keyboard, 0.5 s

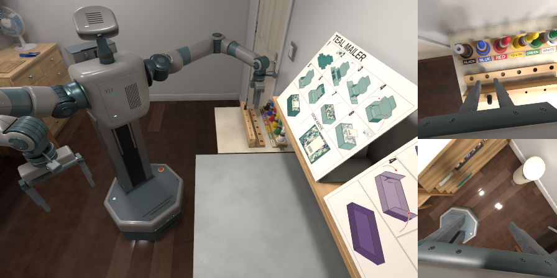R -456 620 430, 0 100 0, -73 0 -68, 128. L 283 755 1171, 2 100 0, 3 0 -100, 38. Base. Camera 856, 0 66 75, 100 0 0

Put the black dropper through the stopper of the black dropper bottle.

L> a40 f10 s2
